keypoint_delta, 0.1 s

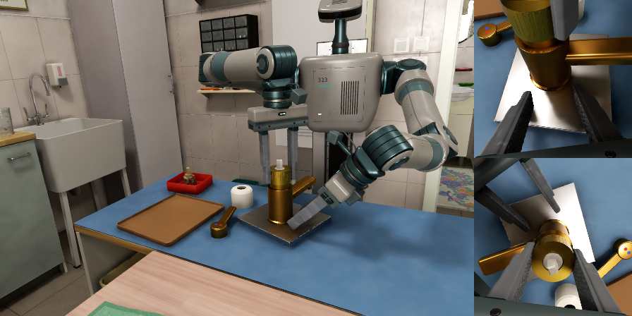R 84 272 719, 0 100 0, -96 0 -26, 52. L 127 368 690, -57 73 38, 56 0 83, 57. Base. Camera 400, -2 30 96, 100 6 0

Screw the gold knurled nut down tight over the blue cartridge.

R500501498489500456510500544 L498515501505502502500502494 B500500500
